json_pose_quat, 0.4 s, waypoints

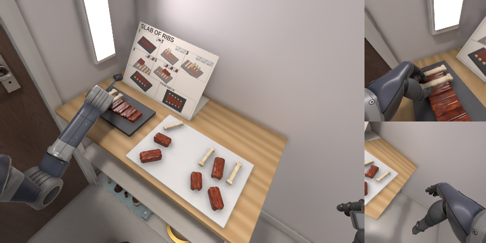R 445 -390 262, 0 0 -100, 100 0 0, 96, tips 15 -12 123, 21 106 124, 4 106 125, -13 107 122, -28 104 102. L 525 427 48, 45 5 -89, 0 -100 -6, 10, tips 16 -31 124, 15 -66 125, 7 -45 63, -10 -43 56, -22 -42 51. Base. Camera 155 -128 669, 59 29 -75, 56 -82 12
{"right": {"position": [0.445, -0.390, 0.262], "rotation": [0.002, -0.707, -0.707, 0.000], "gripper": 0.096, "thumb": [0.015, -0.012, 0.123], "index": [0.021, 0.106, 0.124], "middle": [0.004, 0.106, 0.125], "ring": [-0.013, 0.107, 0.122], "little": [-0.028, 0.104, 0.102]}, "left": {"position": [0.525, 0.427, 0.048], "rotation": [0.029, -0.972, 0.005, -0.233], "gripper": 0.010, "thumb": [0.016, -0.031, 0.124], "index": [0.015, -0.066, 0.125], "middle": [0.007, -0.045, 0.063], "ring": [-0.010, -0.043, 0.056], "little": [-0.022, -0.042, 0.051]}, "base": [0.000, 0.000, 0.000]}

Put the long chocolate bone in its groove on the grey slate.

{"left": {"position": [0.525, 0.425, 0.057], "gripper": 0.016, "thumb": [0.015, -0.024, 0.125], "index": [0.015, -0.067, 0.125]}}
